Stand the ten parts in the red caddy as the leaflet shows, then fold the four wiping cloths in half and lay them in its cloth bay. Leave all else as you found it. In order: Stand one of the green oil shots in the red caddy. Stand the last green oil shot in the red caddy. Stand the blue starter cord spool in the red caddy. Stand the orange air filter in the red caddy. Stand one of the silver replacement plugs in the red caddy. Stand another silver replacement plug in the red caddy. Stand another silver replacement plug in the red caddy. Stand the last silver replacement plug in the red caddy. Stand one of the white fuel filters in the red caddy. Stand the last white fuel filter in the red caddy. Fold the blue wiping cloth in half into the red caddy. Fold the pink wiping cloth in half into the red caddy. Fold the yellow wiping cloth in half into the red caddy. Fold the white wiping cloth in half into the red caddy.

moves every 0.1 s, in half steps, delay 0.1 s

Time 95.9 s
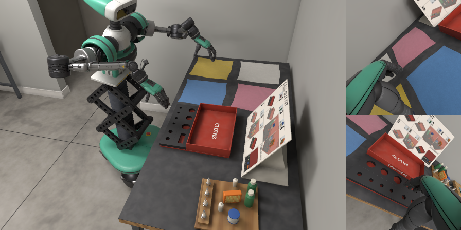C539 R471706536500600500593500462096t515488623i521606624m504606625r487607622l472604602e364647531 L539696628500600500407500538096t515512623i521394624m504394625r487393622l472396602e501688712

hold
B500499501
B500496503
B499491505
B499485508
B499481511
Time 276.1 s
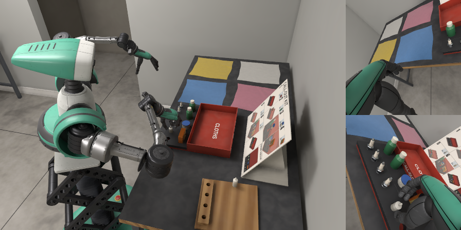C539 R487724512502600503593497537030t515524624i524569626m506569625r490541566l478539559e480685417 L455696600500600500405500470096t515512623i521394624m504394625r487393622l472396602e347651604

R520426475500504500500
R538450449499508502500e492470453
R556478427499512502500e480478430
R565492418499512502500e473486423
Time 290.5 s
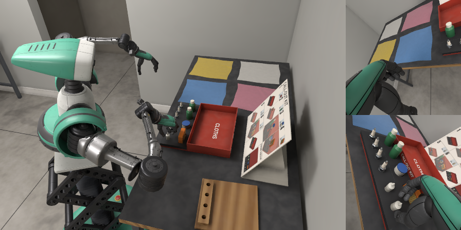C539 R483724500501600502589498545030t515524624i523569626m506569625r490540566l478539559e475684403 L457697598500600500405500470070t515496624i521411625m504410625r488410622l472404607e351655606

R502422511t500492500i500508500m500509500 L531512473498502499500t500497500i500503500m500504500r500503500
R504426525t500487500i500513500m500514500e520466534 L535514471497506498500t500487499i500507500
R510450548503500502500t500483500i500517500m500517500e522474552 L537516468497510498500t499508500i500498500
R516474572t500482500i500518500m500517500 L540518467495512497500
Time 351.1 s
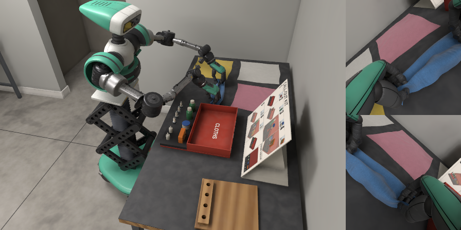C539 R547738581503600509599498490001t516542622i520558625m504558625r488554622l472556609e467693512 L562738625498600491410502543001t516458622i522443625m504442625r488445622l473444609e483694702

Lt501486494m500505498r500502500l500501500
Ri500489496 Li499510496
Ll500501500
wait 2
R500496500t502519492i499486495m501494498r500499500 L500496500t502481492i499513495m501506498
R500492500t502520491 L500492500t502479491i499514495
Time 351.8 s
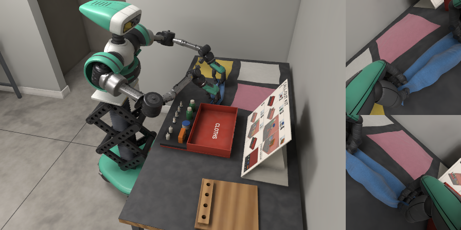C539 R547738581503600509599498490001t516542622i521558625m504558624r488554622l472556609e467693512 L562738625498600491410502543000t517458622i521443625m504443624r488447622l472445609e484694702

R500484500i499485494 L500484500
R503476500t503521490i500484494m500493497r500499500l500499500 L502476501t502479490i498515494m500507497r500501500l500501500
R506466499 L503466500t502478490i498516494l500502500
R506460499 L504460498
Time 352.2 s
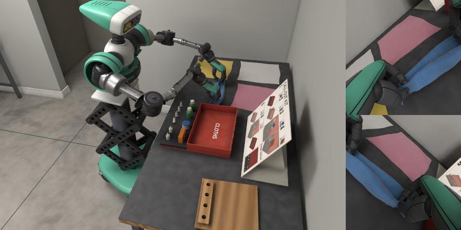C539 R548734580503600509599498490000t516542622i521558625m504558625r487553622l472555609e468692512 L563734625498600491410502543000t516458622i520443625m504443625r488448622l472446609e484693702

R506456499e508476499 L504456498t502478490m501507497r500501500
R506454499t502522490r500499500e510474500 L504454498
R507456497l500499500e509476501 L504454498m501508497
R508454499 L506454499
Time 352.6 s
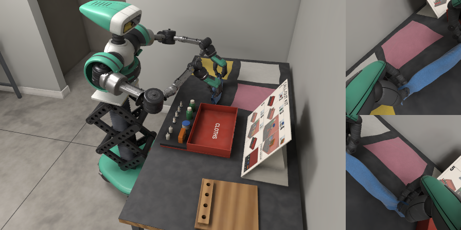C539 R549725580503600509599498490000t516543622i521558626m504558625r487553622l472555609e470687512 L563724624498600491410502543000t516458623i520443626m504443625r488449622l472447609e486691701

R508454499i499483494 L506454499t502477489i500517493
R507456500 L504456498r500501500l500501500
R508454499 L507456497
R507454497t502523489m501492497r500499500 L507456497
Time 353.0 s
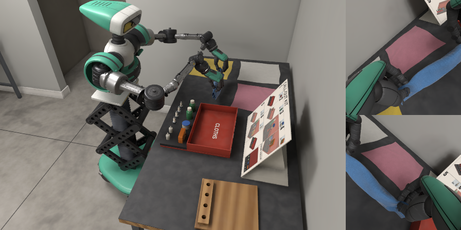C539 R551714580503600509599498490000t517542623i523558626m504558625r487552622l472554609e471683513 L565714624498600491410502543000t517458623i523443626m504443625r488450622l472448609e488689700

R507458497 L506456499
R508458499l500499500 L504458498
R506464499 L504464498
R506472499i497483493 L503472500
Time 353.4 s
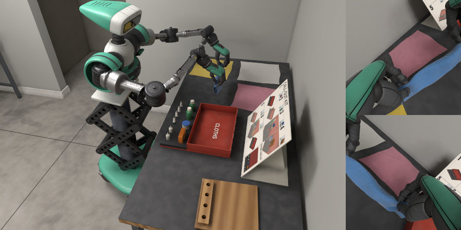C539 R553706579503600509599498490000t517542623i523558626m504557625r487552622l472553609e472679514 L566706623498600491410502543000t517458623i523443626m504443625r488450622l472448609e491687698

R504480498 L502482501
R501488498 L501486498
R500494500
L500498500
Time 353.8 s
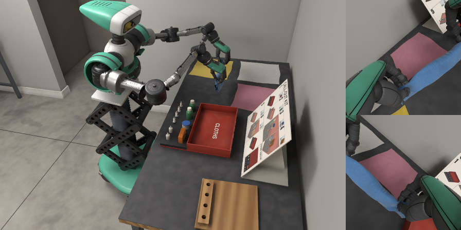C539 R553704579503600509599498490000t516542623i521558626m504557625r487552622l472553609e473678515 L566703623498600491410502543000t517458623i523443626m504443625r488450622l472448609e492686697

hold
hold
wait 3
R461480510e495490487 L461480510
R440464516e492484480 L440464516
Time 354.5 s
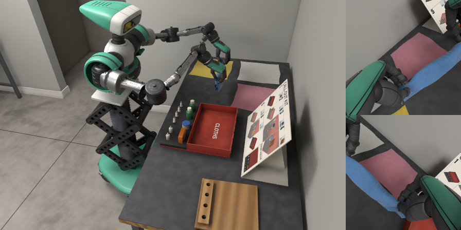C539 R551703580503600509599498490000t516542623i521558626m504557625r487552622l472553609e472677514 L564702624498600491410502543000t517458623i523443626m504443625r488450622l472448609e490686699

R498468499 L499468502
R563486483 L563486483
R515492496 L513492495e507492493
R434488517 L435488516
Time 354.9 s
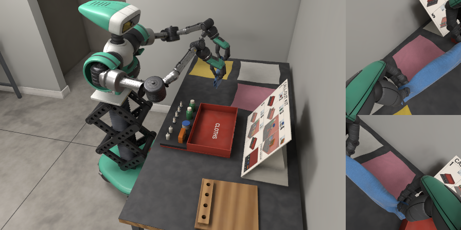C539 R553698579502600509599499490000t516542623i521558626m504557625r487552622l472553609e473674515 L565698623497600491410501543000t517458623i523443626m504443625r488450622l472448609e492684697

R474482506 L475482507
R556484486 L555486485
R522490493e504488505 L520490492
R438492515 L438492515
